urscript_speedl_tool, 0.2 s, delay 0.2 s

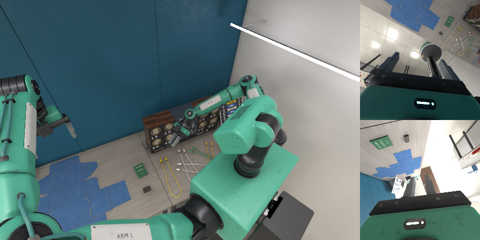R -38 937 749, -56 60 -57, 59 -20 -78, 26. L -398 503 397, 0 100 0, 71 0 70, 110. Base. Camera 1283, 1 70 71, 100 -1 0

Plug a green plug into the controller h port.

speedl(in_tool([0.072, -0.069, -0.005, 0.31, -0.41, 1.11]), a=5) # right
rq_move(194) # right
speedl(in_tool([0.000, 0.000, 0.000, 0.00, 0.00, 0.00]), a=5) # left
rq_move(0) # left
set_base([0.000, 0.000, 0.00])
